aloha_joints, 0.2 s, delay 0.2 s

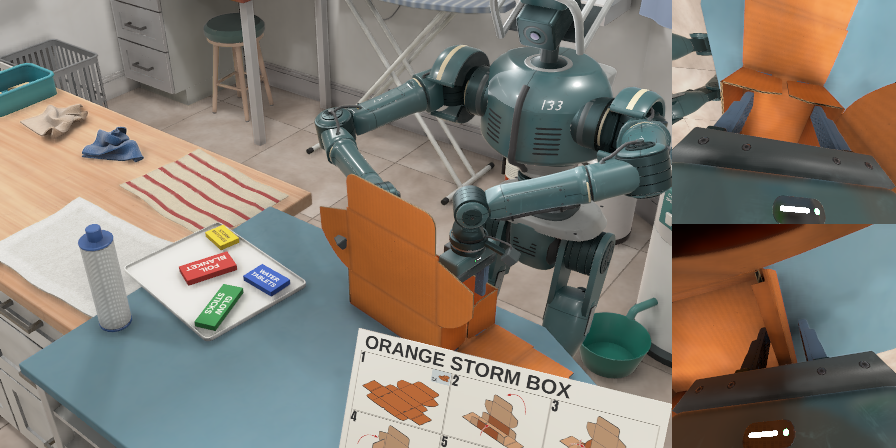R joints 79 29 -86 90 -102 90 -111, 497 -119 26, 3 -4 -100, -15 -99 3, 40. L joints 108 24 -114 83 -71 77 -45, 521 114 105, 0 0 -100, 99 -14 0, 81. Torso joints 476. Base. Camera 1574 720 1086, -63 -55 -55, -64 77 -4
[1.885, 0.415, -1.984, 1.443, -1.243, 1.340, -0.781, 0.73, 1.384, 0.513, -1.501, 1.574, -1.781, 1.563, -1.935, 0.37, 0.476, 0.000, 0.000, 0.000]

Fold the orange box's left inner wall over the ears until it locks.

[1.902, 0.419, -1.986, 1.445, -1.228, 1.351, -0.788, 0.73, 1.381, 0.513, -1.502, 1.575, -1.783, 1.560, -1.934, 0.37, 0.476, 0.000, 0.000, 0.000]
